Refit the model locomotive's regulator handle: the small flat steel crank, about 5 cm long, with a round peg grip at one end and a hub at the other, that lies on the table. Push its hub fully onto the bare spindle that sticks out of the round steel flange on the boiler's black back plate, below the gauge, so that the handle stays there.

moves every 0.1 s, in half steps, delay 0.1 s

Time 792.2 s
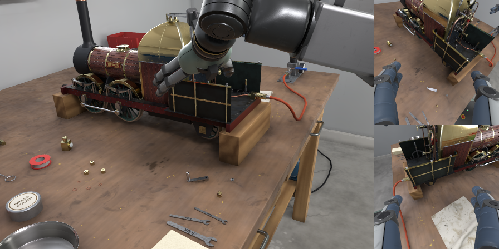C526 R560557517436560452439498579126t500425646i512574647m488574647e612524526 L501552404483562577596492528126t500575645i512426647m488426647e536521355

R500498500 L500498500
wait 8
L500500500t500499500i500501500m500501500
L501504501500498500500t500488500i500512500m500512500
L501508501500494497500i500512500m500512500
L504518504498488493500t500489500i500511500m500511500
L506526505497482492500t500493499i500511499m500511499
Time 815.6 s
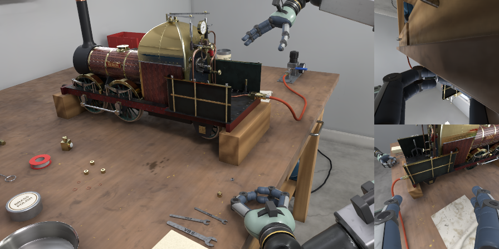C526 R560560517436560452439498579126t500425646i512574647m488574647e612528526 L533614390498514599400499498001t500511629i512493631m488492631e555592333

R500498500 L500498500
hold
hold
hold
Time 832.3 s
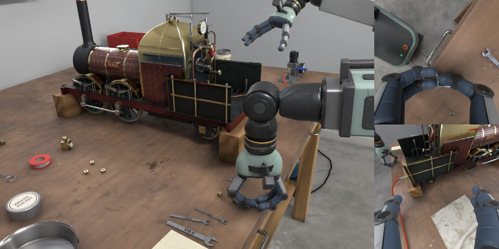C526 R560560517436560452439498579126t500425646i512574647m488574647e612528526 L532618384501600500400501502001t500511628i512492630m488493630e555555375

L500490500
L500484500i500505498
L499478501
L494470503
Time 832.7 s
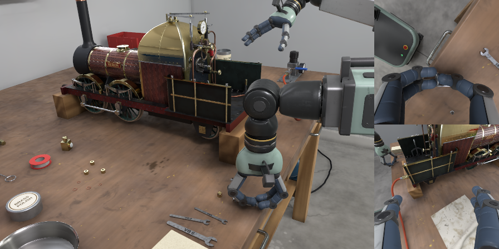C526 R560560517436560452439498579126t500425646i512574647m488574647e612528526 L532617384501600500400501502001t500511628i512492630m488493630e555554375

L490464505
L483458509
L479456511
L483468509
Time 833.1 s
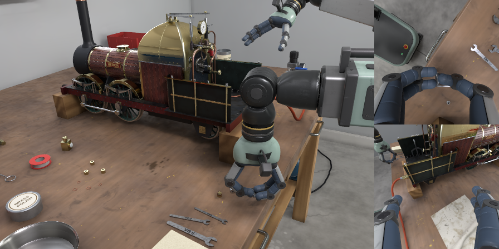C526 R560560517436560452439498579126t500425646i512574647m488574647e612528526 L530610385501600500400501502001t500511629i512492630m488493630e552549376

hold
hold
hold
hold
L497496503503494497500
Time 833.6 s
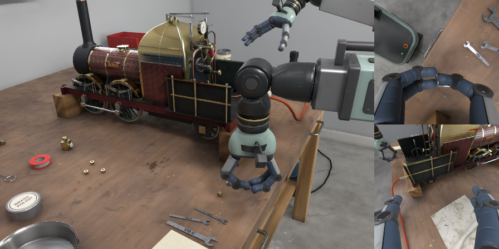C526 R560560517436560452439498579126t500425646i512574647m488574647e612528526 L529608386501600500400501502001t500511629i512492630m488493630e551547377

L492496506507486493500
L485492513515470484500
L478490521520456478500
L474488525524446473500
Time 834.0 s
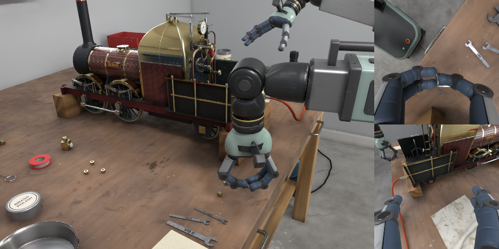C526 R560560517436560452439498579126t500425646i512574647m488574647e612528526 L527607388508599508401509488001t500511629i512492630m488493630e545547375

L470488527527444470500
L470488527527442470500
L470490527527442470500
L473490527527442470500
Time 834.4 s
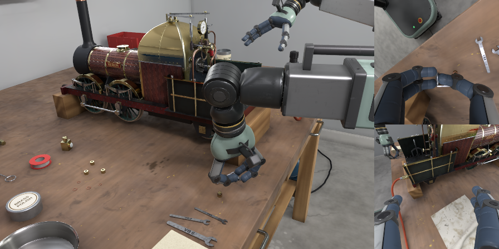C526 R560560517436560452439498579126t500425646i512574647m488574647e612528526 L523606393518595525411527462001t500511629i512492630m488493630e537547372

L474492528527444468500
L474492528527444468500
L474492528527444468500
L474490528525444469500
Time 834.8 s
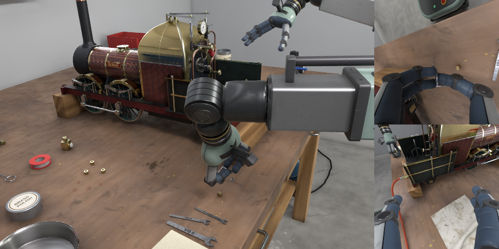C526 R560560517436560452439498579126t500425646i512574647m488574647e612528526 L518604398523586546435549442001t500511629i512492630m488493630e529550366

L476490527525444466500
L476490527525444466500
L474490525525444466500
L474492525524444465500i500506497m500504499
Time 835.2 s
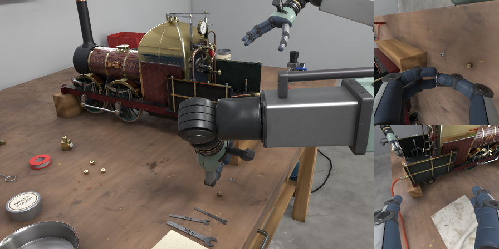C526 R560560517436560452439498579126t500425646i512574647m488574647e612528526 L514602403521573565468568434001t500511629i512492630m488493630e526555361

L473492527524444465500
L473492527525446463500
L473494527525446463500
L473494527525448461500
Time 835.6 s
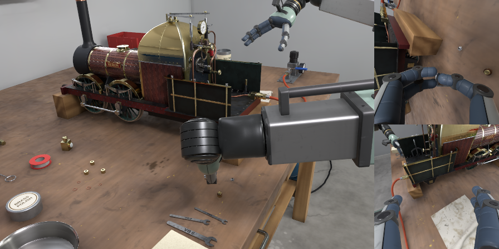C526 R560560517436560452439498579126t500425646i512574647m488574647e612528526 L509601408511560580504580440001t500511629i512493630m488493631e527561358

L473496527525448458500
L470498524525450458500
L469502523526450456500
L467504521526452456500
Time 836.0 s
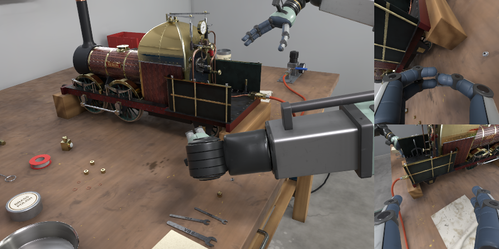C526 R560560517436560452439498579126t500425646i512574647m488574647e612528526 L504600413499546589540581458001t500511629i512493630m488493631e529566357

L467508521526454453500
L466508520527458452500
L464512519529460450500
L463514517530462452500
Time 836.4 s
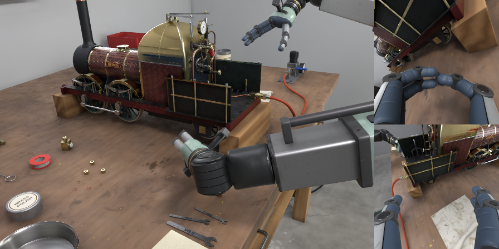C526 R560560517436560452439498579126t500425646i512574647m488574647e612528526 L497602417484533593572568488001t500511629i512493630m488493631e531575358

L461518516530462449500
L460520515530464449500
L461522513531464447500
L460522512531466447500
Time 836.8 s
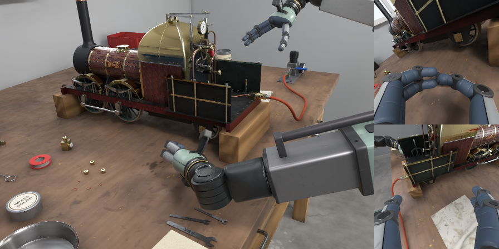C526 R560560517436560452439498579126t500425646i512574647m488574647e612528526 L491604420474524593588546512001t500511629i512493630m488493631e531581359

L462524512530466449500
L464524510529470453500
L469522507526474459500
L476516505521480468500
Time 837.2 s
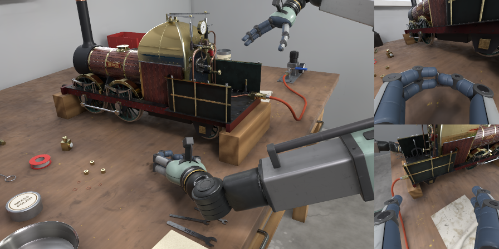C526 R560560517436560452439498579126t500425646i512574647m488574647e612528526 L483609422461517591592512537001t500511629i512493630m488493631e530589363

L486510504514486478500
L492504503508492488500
hold
Lt500494498m500505498
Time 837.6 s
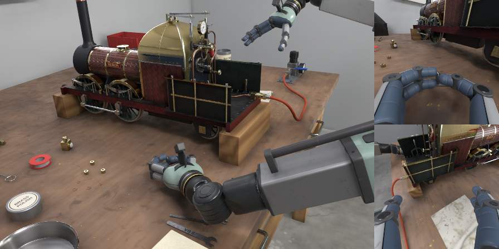C526 R560560517436560452439498579126t500425646i512574647m488574647e612528526 L481611422457515589590500543001t500511629i512493630m488493631e530591364

hold
hold
L501500499
L501504499
